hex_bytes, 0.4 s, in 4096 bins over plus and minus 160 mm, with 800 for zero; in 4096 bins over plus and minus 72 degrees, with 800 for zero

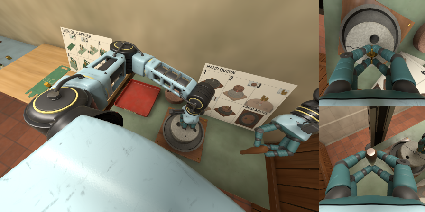R 354 394 66, -59 66 -47, -62 0 78, 20, tips 19 -19 131, 19 17 130, -19 6 127, -19 -6 127. L 129 498 198, 0 100 0, 0 0 100, 0, tips 19 8 130, 19 -7 131, -19 -8 131, -19 7 131. Base. Head 37 60. Camera 645, 0 86 50, 100 0 0

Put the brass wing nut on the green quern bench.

804807801800800800F51800800800800800800800800800800800800BDFB018368007F5A21FFE800800800800800800800800800800800800800800800800800
